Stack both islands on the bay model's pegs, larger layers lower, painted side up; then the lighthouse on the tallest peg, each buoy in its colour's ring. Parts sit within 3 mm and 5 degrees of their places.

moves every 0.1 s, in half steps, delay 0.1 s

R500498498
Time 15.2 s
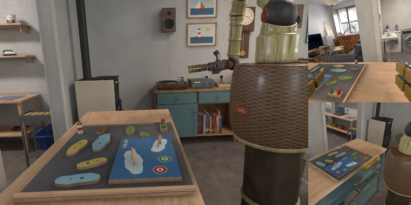C512 R559521572407506465466511593132e624414572

B504499500
B514498500
B525496500
R489498492 B533495500
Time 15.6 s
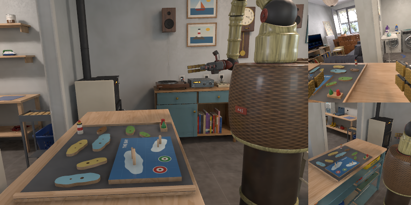C512 R557521571407506465466511593132e622414571

B534495500
B528496500
B516498500
hold
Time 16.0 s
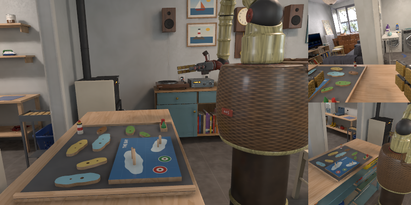C512 R541521567407507465466511593132e608414568

hold
hold
hold
hold
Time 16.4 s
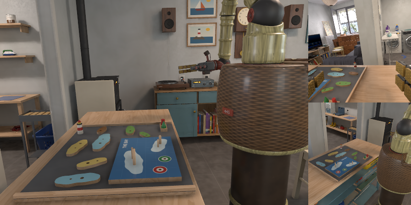C512 R543521568407506465466511593132e608414568

hold
hold
hold
hold
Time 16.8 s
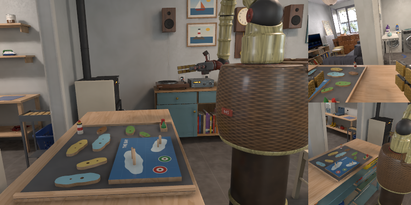C512 R542521567407506465466511593132e607414568

R499498496502498500460
R486504486508492499460
R473512472516484498460
R458520456527470498500
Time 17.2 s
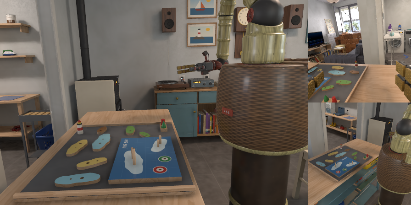C512 R541522566408508461462507592132e606414568

R445526442536460499500
R440526435544454502500
R443522432546450504500
R447518432546448506460
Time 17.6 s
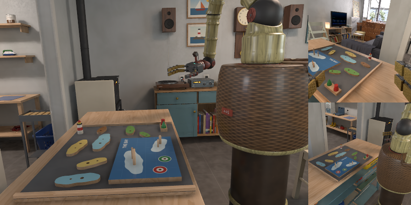C512 R529528554423522439436483575127e591413565

R450514435545446510460
R456512440545446512460
R457510444543446514467
R459506448540446518500
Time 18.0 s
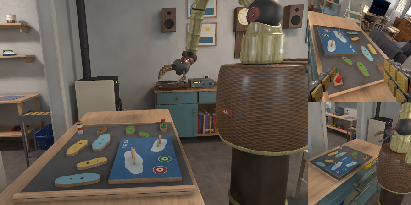C512 R518531541449540424416458534092e573408556

R459506448538444519500
R458504452536444521500
R458504454533444523500
R458504456533442525500
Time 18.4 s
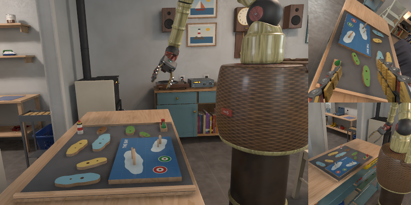C512 R508534530476557421419443484073e559403544

R456506456531442524500
R452508455529442526500
R447510457527442528500
R445514456527442528500
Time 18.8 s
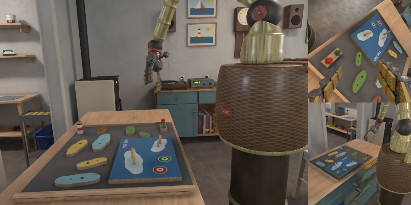C512 R497536521497572430448439440073e547400531

R444516452525440528500
R442520450523440527500
R438524447522440529500
R437530443520440529500
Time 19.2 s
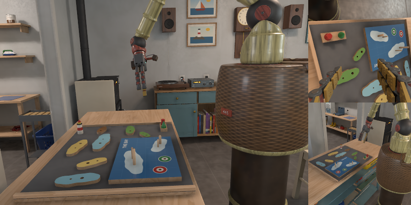C512 R484541511510584446493447416073e537400517

R434534439518440529500
R432540434518438529500
R431544428518438529500
R432546422516440528500
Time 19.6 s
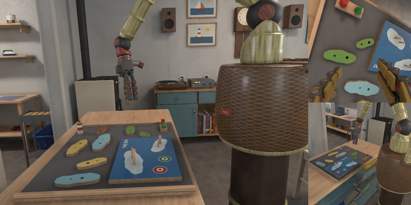C512 R468550497513592464543462418073e527405503

R432548418514440530500
R435550415512442528500
R439550413513444526500
R445548414511448526500
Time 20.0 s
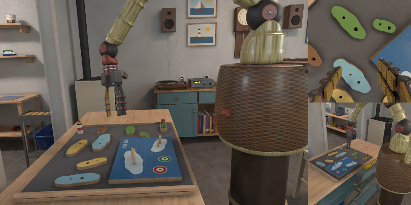C512 R453561480507598479581482444073e519413488

R452542419509454523500
R466532435508466517500
R478520455504476513500
R491508477501488508500
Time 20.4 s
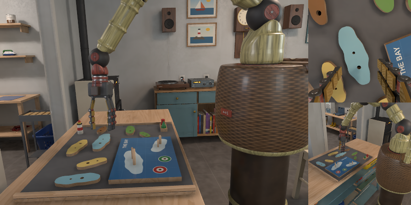C512 R443570464499599487596497471073e514421475

hold
hold
hold
hold
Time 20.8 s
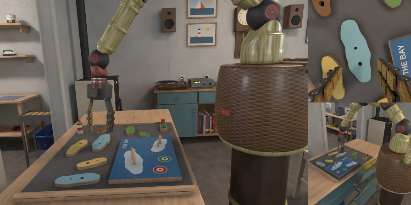C512 R442571462497599487597500474073e514422473

hold
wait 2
R504494499
R506492499
hold
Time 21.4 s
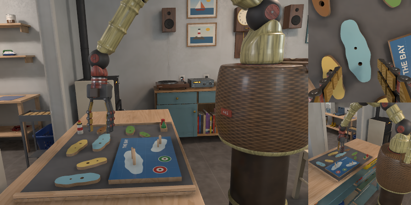C512 R442571462497599487597500474073e514422473

hold
hold
R500506500
R498520498
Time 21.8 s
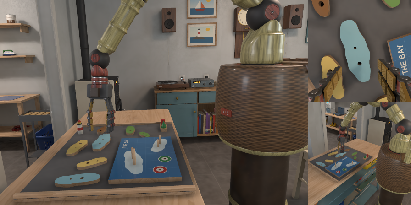C512 R442571462497599487597500474073e514422473

R498538498
R498546498
R500540498
R502528498
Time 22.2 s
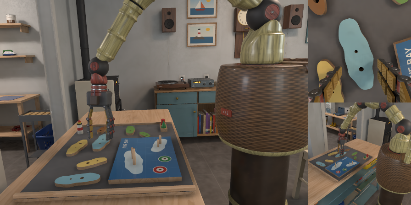C512 R441579462497599487597499474073e511428472

R504516499
R504508501
hold
hold
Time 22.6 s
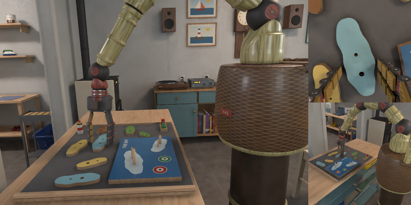C512 R441583462497599487597499474073e510432472

hold
R502496498502500500476
hold
hold
hold
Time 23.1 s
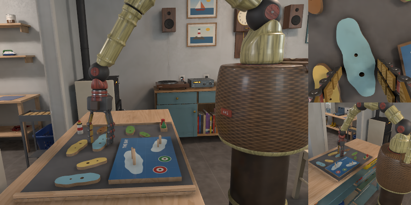C512 R441583462497599488597500474073e510432472

hold
hold
hold
hold
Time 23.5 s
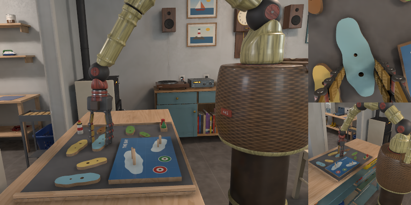C512 R441583462497599488597500474061e510432472

hold
hold
hold
R502490498
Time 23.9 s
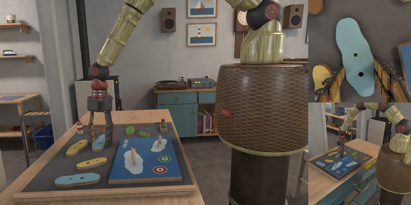C512 R441583462497599488597500474060e510432472

R502480498
R504460499500498500500
R509444493
R524426473500494500500
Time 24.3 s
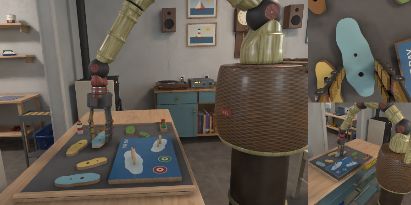C512 R441578462497599487597500475060e511429472

R543420449500490500500
R558432427500486498500
R572454415500484498500
R577476407500484498500
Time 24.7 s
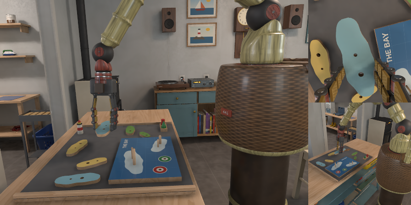C512 R451564450498599487598500482060e518415467

R577488405498484498500
R579496406498484498500
R577498405498484500500
R577500409498486500500
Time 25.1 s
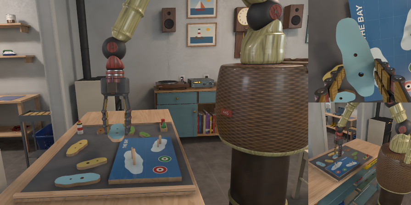C512 R467562429499599487600500494060e526408455

R570502417498488500500
R553506438
R531506464498496498500
R514504486
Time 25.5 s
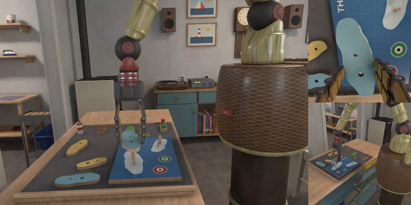C512 R479564413500599487600500501060e532406444

hold
hold
hold
hold
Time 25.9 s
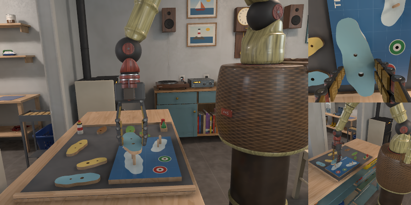C512 R480564412501599487600499502060e532406443

hold
hold
R499496504
hold
R499496504
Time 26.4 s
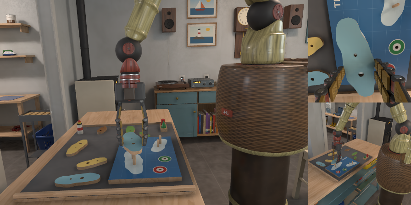C512 R480564412501599487600499502060e532406443

hold
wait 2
R502500502
R502504502502498502500
R504506503
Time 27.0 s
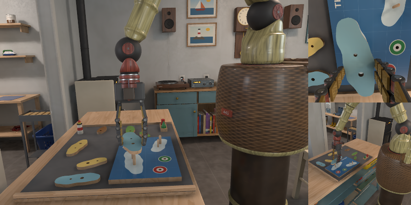C512 R480564412501599487600499502060e532406443

R504506503
R502506502
R500506502
R502508502
